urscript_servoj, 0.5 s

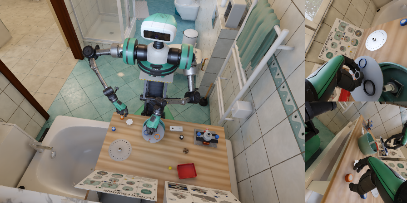R joints -4 85 -25 127 83 -29 -54, 356 -234 51, 30 -6 -95, 20 98 1, 42, tips 15 19 125, 24 75 126, 7 76 126, -10 41 66, -21 40 59. L joints 43 19 -43 108 20 -87 11, 519 38 163, 15 21 -97, -84 55 -1, 21, tips 15 -28 124, 24 -63 125, 6 -64 125, -10 -41 57, -22 -41 51. Torso joints 296. Base. Camera 1046 75 1220, -59 -6 -81, -14 99 3
servoj([-0.0652, 1.4819, -0.4295, 2.2167, 1.4530, -0.5105, -0.9501]) # right
rq_move(143) # right
set_thumb([0.015, 0.019, 0.125]) # right
set_index([0.024, 0.075, 0.126]) # right
set_middle([0.007, 0.076, 0.126]) # right
set_ring([-0.010, 0.041, 0.066]) # right
set_little([-0.021, 0.040, 0.059]) # right
servoj([0.7492, 0.3356, -0.7547, 1.8829, 0.3487, -1.5218, 0.1953]) # left
rq_move(200) # left
set_thumb([0.015, -0.028, 0.124]) # left
set_index([0.024, -0.063, 0.125]) # left
set_middle([0.006, -0.064, 0.125]) # left
set_ring([-0.010, -0.041, 0.057]) # left
set_little([-0.022, -0.041, 0.051]) # left
set_torso([0.296])
set_base([0.000, 0.000, 0.0000])

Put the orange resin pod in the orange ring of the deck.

servoj([-0.0644, 1.4805, -0.4295, 2.2164, 1.4509, -0.5120, -0.9488]) # right
set_thumb([0.015, 0.018, 0.125]) # right
set_little([-0.022, 0.040, 0.059]) # right
servoj([0.6188, 0.3834, -0.8120, 2.1087, 0.2349, -1.6313, 0.3383]) # left
rq_move(239) # left
set_thumb([0.017, -0.048, 0.118]) # left
set_index([0.022, -0.054, 0.122]) # left
set_middle([0.006, -0.054, 0.121]) # left
set_ring([-0.011, -0.042, 0.057]) # left
set_little([-0.022, -0.042, 0.050]) # left
set_base([0.000, 0.000, 0.0001])
